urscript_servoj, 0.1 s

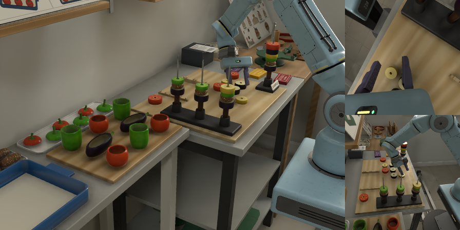R joints 14 38 -17 99 -9 95 -21, 460 -146 110, -39 42 -82, 74 67 -1, 50. Torso joints 465. Camera -20 1098 636, 45 -78 -45, -86 -51 2
servoj([0.2436, 0.6660, -0.2924, 1.7347, -0.1485, 1.6545, -0.3705])
rq_move(78)
set_torso([0.465])

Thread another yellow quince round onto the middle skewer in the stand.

servoj([0.2945, 0.7477, -0.2491, 1.6372, -0.2970, 1.7159, -0.5335])
